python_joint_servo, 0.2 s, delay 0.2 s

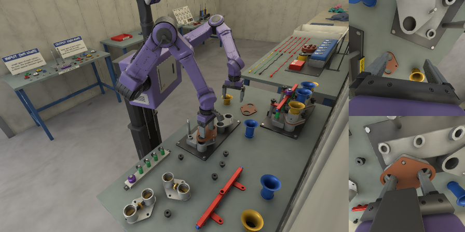R joints 146 -10 22 123 -4 -26 -124, 380 -102 102, 0 0 -100, 26 96 0, 61. L joints 125 46 44 118 83 74 -57, 439 200 139, 0 0 -100, -100 9 0, 94. Torso joints 814. Base. Camera 634 -841 781, -41 70 -59, 89 44 -10
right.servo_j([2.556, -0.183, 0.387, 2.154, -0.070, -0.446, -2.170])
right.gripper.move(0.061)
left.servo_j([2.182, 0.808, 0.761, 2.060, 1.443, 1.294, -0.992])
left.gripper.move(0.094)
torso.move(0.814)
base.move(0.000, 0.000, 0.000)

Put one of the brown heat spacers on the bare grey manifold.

right.servo_j([2.520, -0.201, 0.377, 2.142, -0.083, -0.413, -2.173])
right.gripper.move(0.051)
